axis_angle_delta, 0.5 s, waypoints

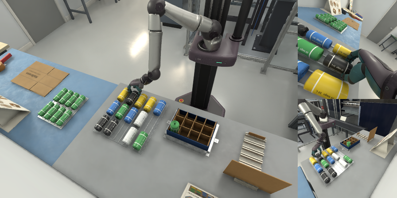R 412 -394 32, 20 -14 -97, -11 -99 12, 41, tips 15 20 124, 24 75 125, 6 76 125, -10 40 61, -21 39 55. Base. Camera 1073 85 955, -55 -31 -78, -37 92 -11

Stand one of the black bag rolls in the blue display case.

position: 0.1 0.2 3.2; rotation: -0.65 0.28 0.71 3.2; gripper: 2.6; thumb: 0.3 3.3 -1.0; index: -0.2 -1.7 -0.4; middle: 0.0 -1.7 -0.5; ring: 0.0 0.1 -0.4; little: 0.0 0.1 -0.3
base: 0.0 0.0 0.0
